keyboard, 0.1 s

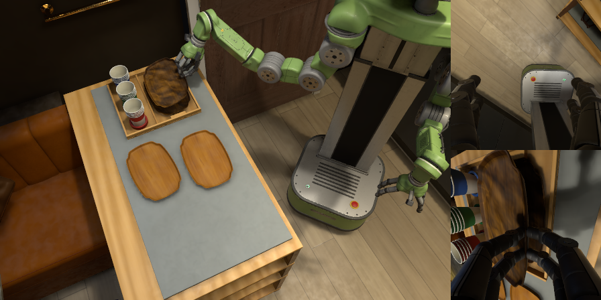R -208 1153 1095, -47 85 -23, 77 53 36, 0, tips 19 -5 146, 18 7 145, -18 6 145, -18 -6 146. L 609 1250 548, 0 100 0, -90 0 43, 126, tips 18 74 147, 18 -74 147, -18 -74 147, -18 74 147. Base. Camera 2048, -2 85 52, 100 2 0

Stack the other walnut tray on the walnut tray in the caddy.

-
